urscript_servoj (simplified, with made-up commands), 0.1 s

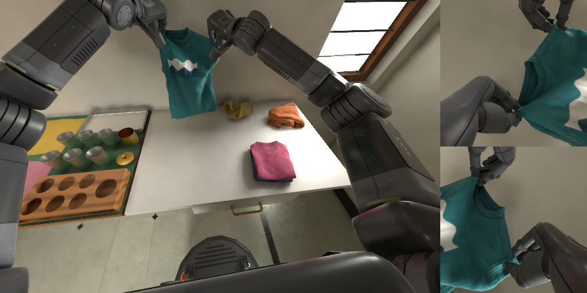R joints 91 27 -68 77 34 -40 25, 727 -82 1212, 75 4 -66, 55 50 67, 0, tips 14 38 123, 22 50 126, 3 48 126, -13 47 122, -28 49 110. L joints 98 24 -68 70 48 -49 1, 731 107 1244, 72 16 -68, -59 66 -47, 0, tips 15 -44 124, 22 -56 127, 4 -50 127, -13 -47 122, -28 -49 109. Torso joints 294. Base. Head -8 48. Camera 92 -11 1380, 63 -9 -77, -14 -99 1
right: servoj([1.5812, 0.4698, -1.1790, 1.3457, 0.5977, -0.6927, 0.4297])
right: rq_move(255)
right: set_thumb([0.014, 0.038, 0.123])
right: set_index([0.022, 0.050, 0.126])
right: set_middle([0.003, 0.048, 0.126])
right: set_ring([-0.013, 0.047, 0.122])
right: set_little([-0.028, 0.049, 0.110])
left: servoj([1.7178, 0.4226, -1.1949, 1.2145, 0.8324, -0.8490, 0.0094])
left: rq_move(255)
left: set_thumb([0.015, -0.044, 0.124])
left: set_index([0.022, -0.056, 0.127])
left: set_middle([0.004, -0.050, 0.127])
left: set_ring([-0.013, -0.047, 0.122])
left: set_little([-0.028, -0.049, 0.109])
set_torso([0.294])
set_base([0.000, 0.000, 0.0000])
set_head([-0.1405, 0.8375])

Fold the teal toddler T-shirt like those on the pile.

right: servoj([1.5357, 0.4976, -1.1724, 1.4062, 0.5674, -0.7004, 0.4579])
right: set_thumb([0.021, 0.076, 0.102])
right: set_index([0.018, 0.024, 0.112])
right: set_middle([0.006, 0.034, 0.118])
left: servoj([1.6789, 0.4614, -1.1945, 1.2946, 0.8135, -0.8580, 0.0404])
left: set_thumb([0.021, -0.085, 0.098])
left: set_index([0.019, -0.026, 0.112])
left: set_middle([0.005, -0.034, 0.118])
left: set_ring([-0.013, -0.048, 0.122])
set_base([0.000, 0.000, 0.0001])
